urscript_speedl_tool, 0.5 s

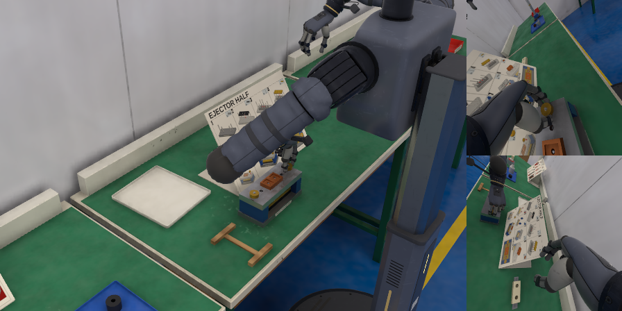R 290 766 1778, -1 100 -1, -93 -1 -36, 39, tips 15 20 124, 24 74 126, 6 74 125, -10 40 66, -22 39 60. L 177 1010 1414, 0 100 0, -43 0 -90, 24, tips 15 -29 124, 24 -68 126, 7 -68 125, -10 -40 66, -21 -39 59. Base. Camera 1115, 0 57 82, 100 0 0

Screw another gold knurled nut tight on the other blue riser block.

speedl(in_tool([0.000, 0.000, 0.000, 0.00, 0.00, 0.00]), a=5) # right
rq_move(151) # right
set_thumb([0.000, 0.000, 0.000]) # right
set_index([0.000, 0.000, 0.000]) # right
set_middle([0.000, 0.000, 0.000]) # right
set_ring([0.000, 0.000, 0.000]) # right
set_little([0.000, 0.000, 0.000]) # right
speedl(in_tool([0.000, -0.001, 0.001, 0.00, 0.00, 0.49]), a=5) # left
rq_move(238) # left
set_thumb([0.004, -0.039, -0.015]) # left
set_index([-0.003, 0.020, -0.006]) # left
set_middle([-0.001, 0.018, -0.008]) # left
set_ring([0.000, 0.000, -0.009]) # left
set_little([0.002, -0.002, -0.009]) # left
set_base([0.000, 0.000, 0.000])
